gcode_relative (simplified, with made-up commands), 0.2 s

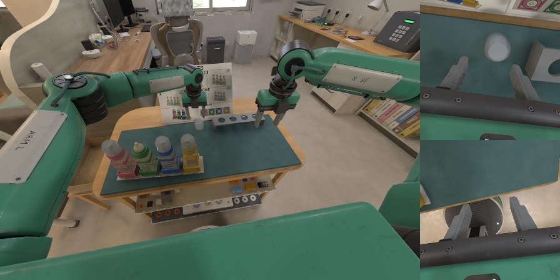R 467 -273 938, 1 0 -100, -6 -100 -1, 61. L 700 -30 811, -1 0 -100, -5 -100 0, 67. Base. Camera 132 -15 1283, 64 -10 -77, -15 -99 0

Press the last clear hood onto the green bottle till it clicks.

T1 G91 G1 X0.0 Y-0.7 Z0.2
T2 G91 G1 X7.1 Y-11.4 Z-7.7 A-0.3 B0.2 C0.3 S67.0
